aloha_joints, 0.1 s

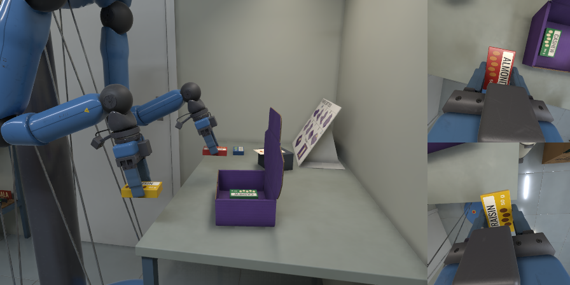R joints 2 -32 142 0 -98 -2, 276 -222 127, 21 0 -98, 0 -100 0, 54. L joints -12 -10 125 -4 -93 11, 435 159 128, 38 0 -93, 0 -100 0, 54. Torso joints 756. Base. Camera 504 -897 412, -7 97 -24, 100 7 0
[-0.203, -0.176, 2.174, -0.078, -1.619, 0.184, 0.58, 0.028, -0.560, 2.476, 0.002, -1.703, -0.028, 0.58, 0.756, 0.000, 0.000, 0.000]

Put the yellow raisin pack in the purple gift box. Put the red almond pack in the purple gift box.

[-0.196, -0.173, 2.169, -0.073, -1.617, 0.178, 0.55, 0.016, -0.553, 2.472, -0.002, -1.709, -0.018, 0.55, 0.756, -0.005, -0.003, -0.021]
